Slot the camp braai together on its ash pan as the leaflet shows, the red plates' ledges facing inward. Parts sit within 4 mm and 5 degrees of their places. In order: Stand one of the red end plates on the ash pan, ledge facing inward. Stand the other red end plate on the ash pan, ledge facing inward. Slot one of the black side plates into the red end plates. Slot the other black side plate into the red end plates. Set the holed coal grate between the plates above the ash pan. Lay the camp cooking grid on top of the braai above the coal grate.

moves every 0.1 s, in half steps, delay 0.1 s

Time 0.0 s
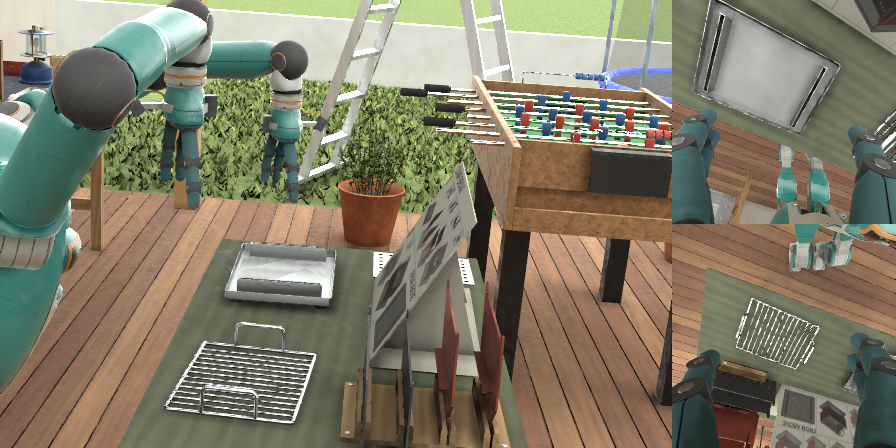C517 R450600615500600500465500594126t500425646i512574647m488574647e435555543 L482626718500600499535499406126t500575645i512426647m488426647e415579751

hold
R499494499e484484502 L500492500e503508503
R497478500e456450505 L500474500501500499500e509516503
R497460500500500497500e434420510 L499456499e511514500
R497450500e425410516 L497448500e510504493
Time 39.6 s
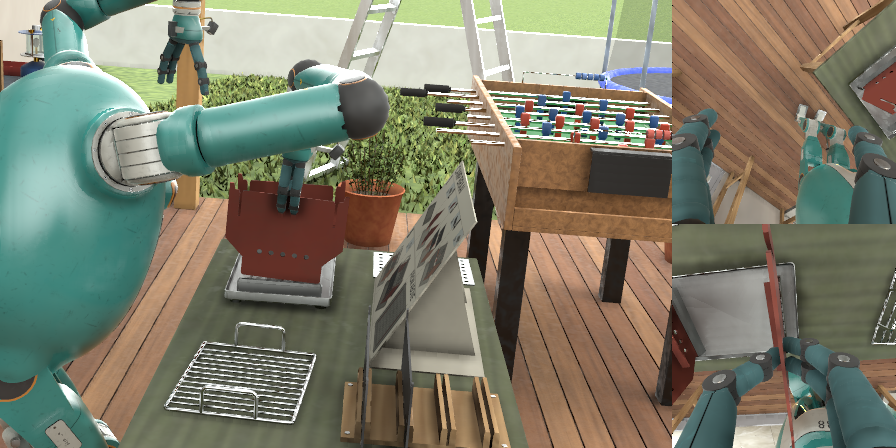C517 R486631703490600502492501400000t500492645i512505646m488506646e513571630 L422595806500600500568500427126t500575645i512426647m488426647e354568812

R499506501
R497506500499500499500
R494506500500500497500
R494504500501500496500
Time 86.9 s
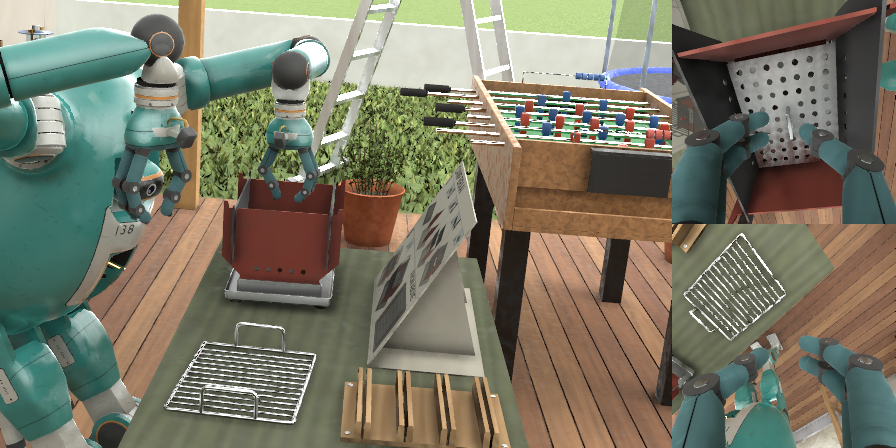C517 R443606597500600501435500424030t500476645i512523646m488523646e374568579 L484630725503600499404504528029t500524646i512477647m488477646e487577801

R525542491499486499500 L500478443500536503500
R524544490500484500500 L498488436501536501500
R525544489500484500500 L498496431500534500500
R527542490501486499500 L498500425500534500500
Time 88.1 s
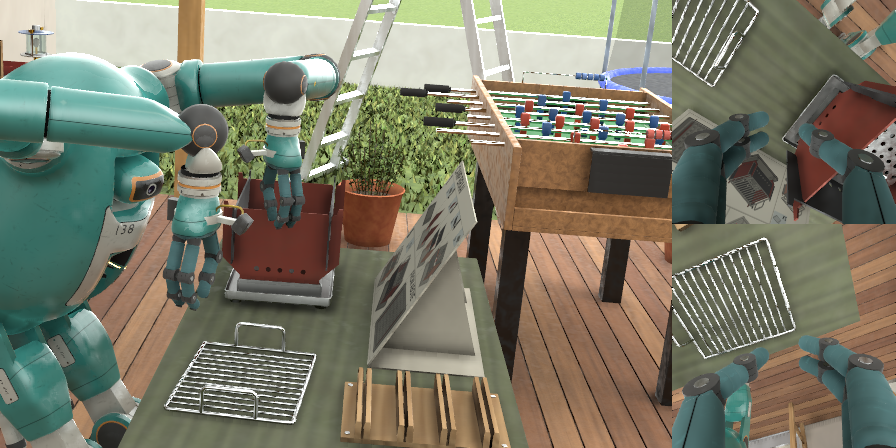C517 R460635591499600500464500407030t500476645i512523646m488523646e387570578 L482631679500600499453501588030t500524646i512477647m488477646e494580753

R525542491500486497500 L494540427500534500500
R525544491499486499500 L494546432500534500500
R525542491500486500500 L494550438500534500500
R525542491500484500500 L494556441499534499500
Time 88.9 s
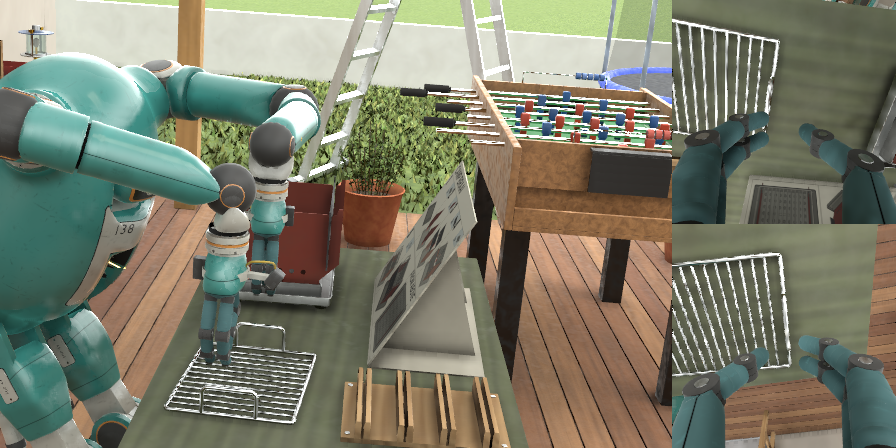C517 R470653586500600500485500401030t500476645i512523646m488523646e399576579 L479652651499600500501500600030t500524646i512477647m488477646e484593726

R508514497 L497522483499512499500
L500508492
hold
hold
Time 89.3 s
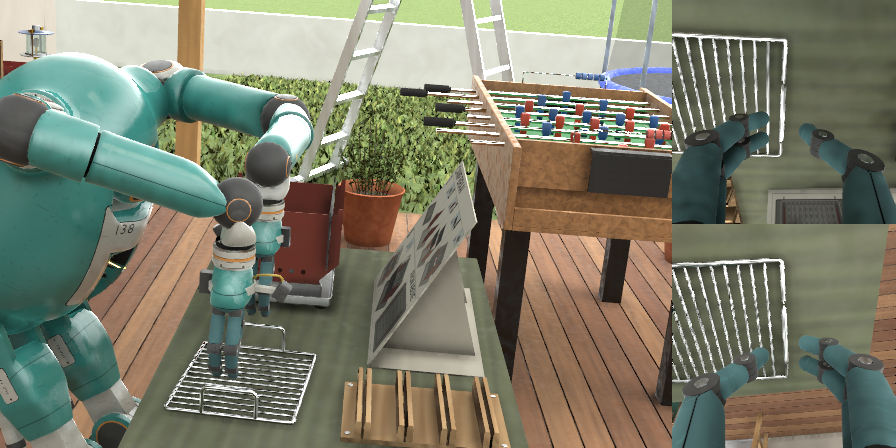C517 R472657586500600500489500401030t500476645i512523646m488523646e401577579 L479658646500600500511500599030t500524646i512477647m488477646e481596721

hold
R501516499t500505500i500495500m500496500 L500516500t500494500i500505500m500505500
R501534499501500499500 L501534499
R501548499t500505500m500496500e513510501 L501548499i500505500e497520497
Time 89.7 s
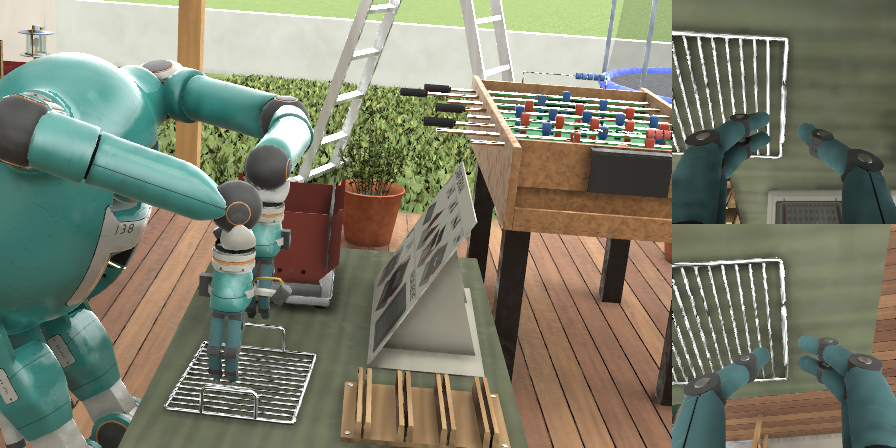C517 R472659585500600500489500401026t500478645i512521646m488521646e402577579 L479660646500600500511500599026t500521646i512479647m488479647e481596721

R501552499t500505500i500495500m500496500 L501548499t500494500i500505500m500505500
R503540500t500505500i500495500m500496500 L500540500t500494500i500505500m500505500
R500528500t500505500m500496500 L500528500t500494500i500505500m500505500
R500512500t500505500i500495500m500496500 L499512499t500494500i500505500m500505500
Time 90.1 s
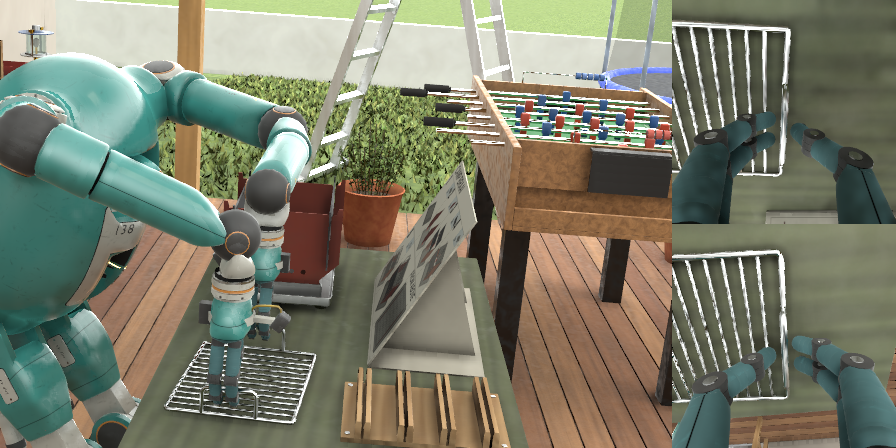C517 R473668585500600501489501401015t500484645i512515646m488517646e404580579 L479669646500600500511500599013t500514646i512485647m488485647e481601721

Rt500505500i500495500m500496500 Lt500494500i500505500m500505500
Rt500505500i500495500m500496500 L500500500t500494500i500505500m500505500
Rt500505500i500495500m500496500 Lt500495500i500505500m500505500
Rt500505500i500495500m500496500 Li500505500m500505500
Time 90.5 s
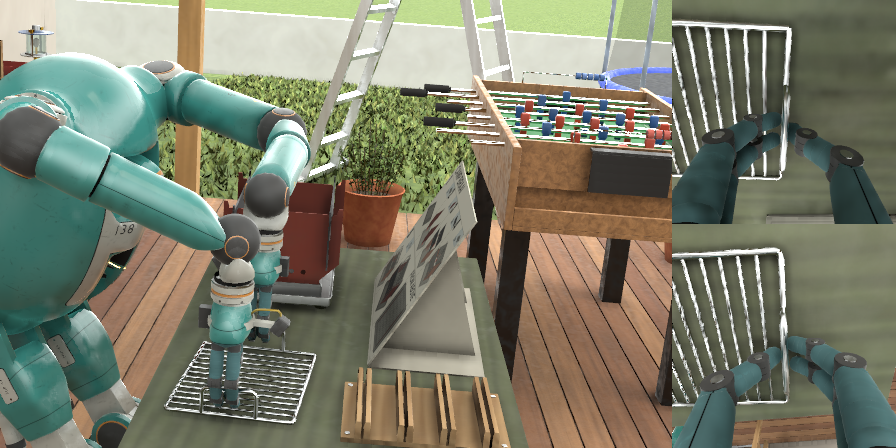C517 R473669585500600500489500401004t500490645i512510647m488512646e405581579 L479670646500600500511500599000t500508646i512490647m488490647e480602720

Rt500504500i500495500m500496500 Li500505500m500505500
Rt500503500i500496500m500495500 Lt500496498i500503499m500503499
Rm500495500 Lt500488494i500508496m500508496
R500498500m500495500 L500498500t500483491i500512494m500512494
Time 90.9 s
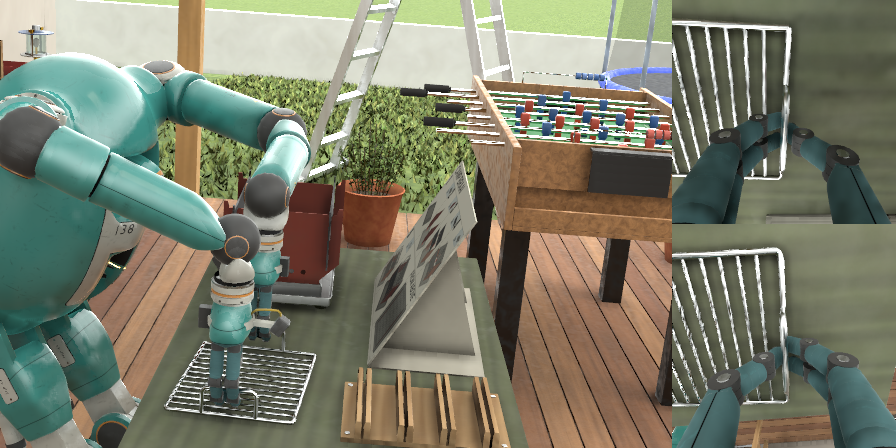C517 R473669585500600500489500401000t500494646i512505647m488508647e405581579 L479670646500600500511500599000t500505645i512494647m488494646e480602720

R500494500t500507497i500494498m500496498 L500494500t500478487i500516492m500516492
R500486500t500513493i500489495m500492496 L500484500t500479487i500516492m500516492
R500476500t500524486i500481490m500484491 L500474500t500485492i500510495m500510495
R501466501t500523486i500480489m500483491 L500464500t500479487i500516492m500516492
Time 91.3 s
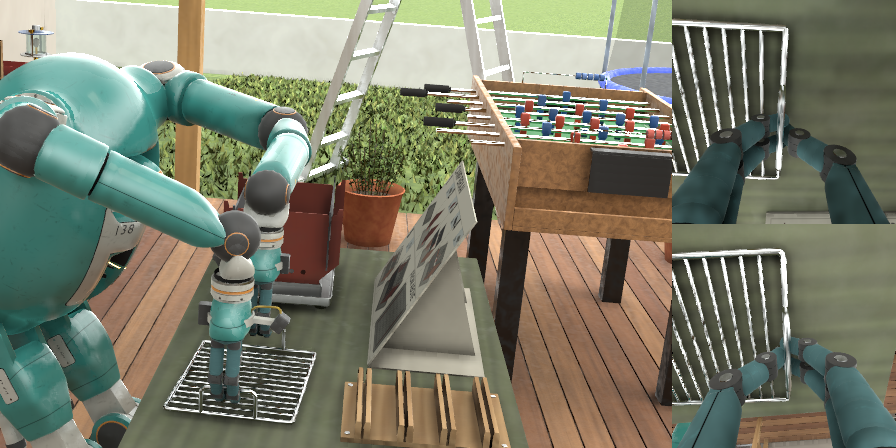C517 R473668585500600500489500401000t500497644i512504647m488505646e404580579 L479668646500600500511500599000t500501644i512497645m488497645e481602721

R501462501t500522486m500483491 L500460500t500478486i500516491m500516491
R500464500 L499466499
R500474500 L499476499i500517491
R500486500 L500486500
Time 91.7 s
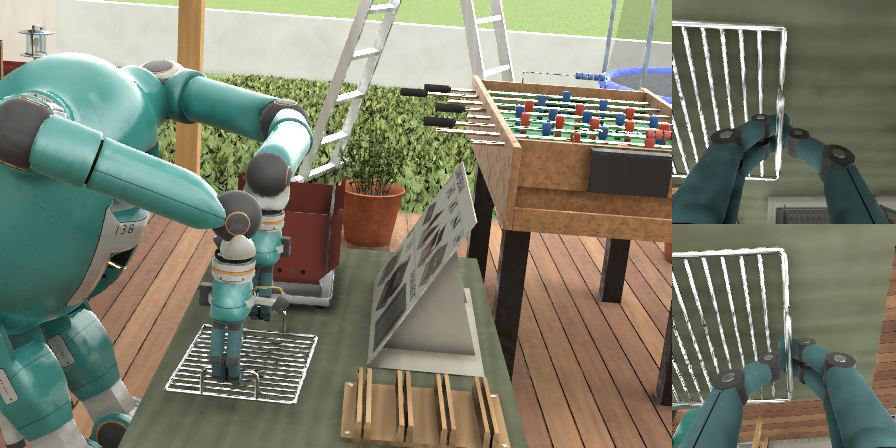C517 R473660585500600500489500401000t500500643i512503646m488504645e402578579 L479661646500600500511500599000t500500644i512497645m488497645e481597721

hold
hold
hold
R501492504 L501494504
R503484511 L503486511
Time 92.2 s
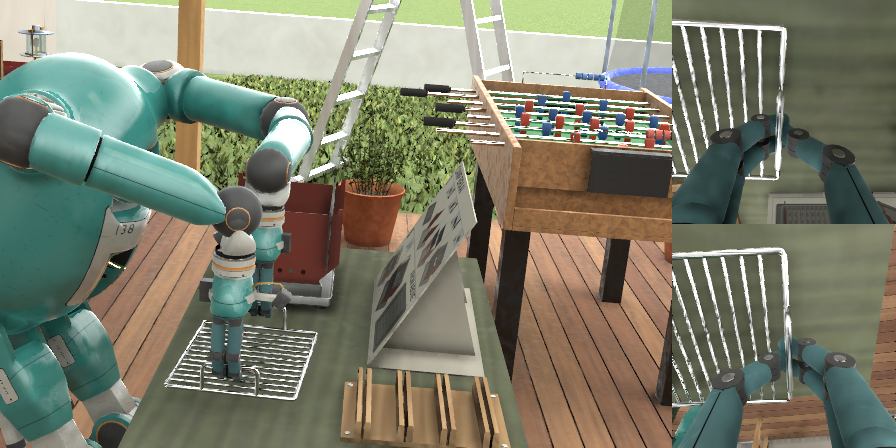C517 R473659585500600501489501401000t500500643i512503646m488504645e402578579 L479660646500600500511500599000t500500644i512497645m488497645e481597721

R507472521499498499500 L506472520
R509460531 L507460530
R512446542500500500500 L512446542e526464545
R516438555e518474513 L515436554
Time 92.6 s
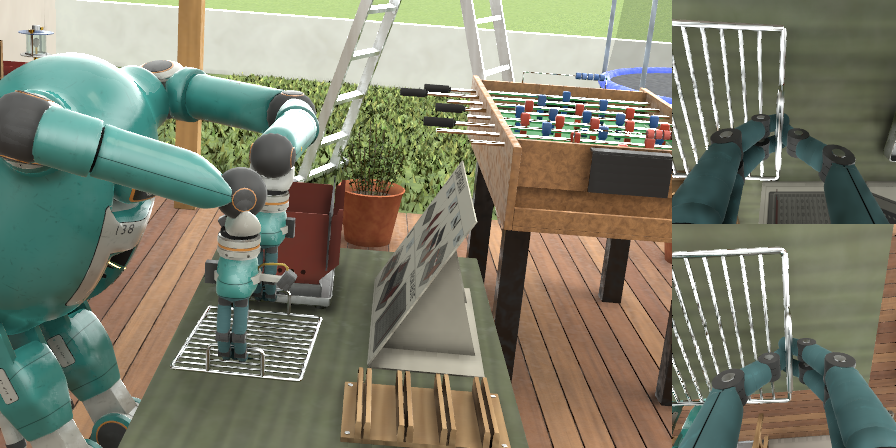C517 R474652590501600500490500401000t500500643i512503646m488504645e402576579 L480653651500600499511501599000t500500644i512497645m488497645e484594725

R520430565 L517428565500498500500
R522426572 L519426572
R522426578 L519426578
R520430579500498500500 L519430580
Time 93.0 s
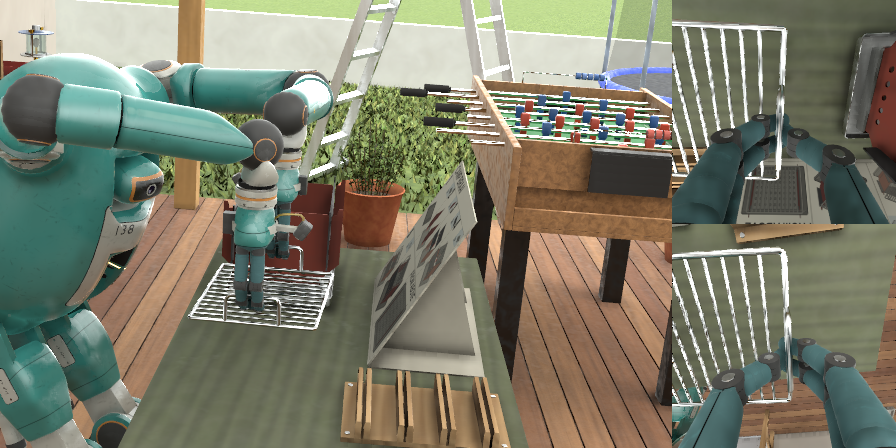C517 R479637605501600500490500401000t500500643i512503646m488504645e407571582 L485638665500600499510501599000t500500644i512497645m488497645e490586739

R519434583 L516434583
R518440588 L515440585501498501500e509464579
R515446590500498500500 L513444589
R515450593e546470539 L509450593500498500500
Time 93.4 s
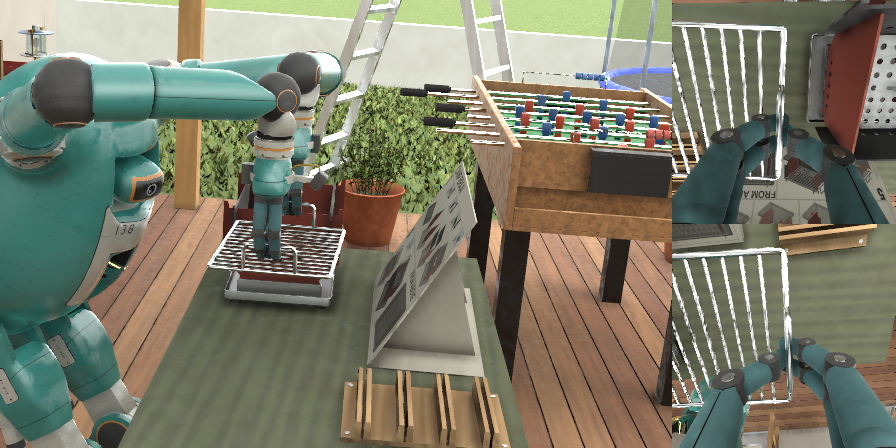C517 R483624623501600500491500400000t500500643i512503646m488503645e415565588 L488624684500600499509501600000t500500644i512497645m488497645e494579756

R512456596501498501500e544472541 L505458595500496500500
R509460599501498501500e548472548 L504462599
R505468600500496500500e546472551 L501468599501498501500
R502476603 L497474603501498501500
